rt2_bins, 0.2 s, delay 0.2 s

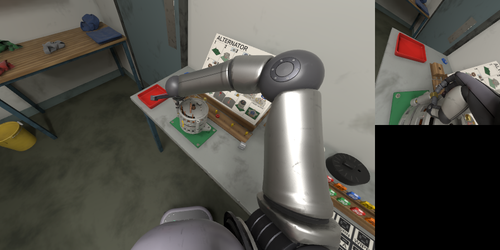R 577 -8 153, 0 0 -100, 99 -15 0, 3, tips 14 26 90, 15 47 92, 5 36 60, -8 34 53. Base. Head -6 54. Camera 124 -8 613, 58 -6 -81, -10 -100 0

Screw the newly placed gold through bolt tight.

0 128 128 128 128 128 46 255 127 129 128 128 127 128 128 128 127 128 128 127 128 128 128 128 128
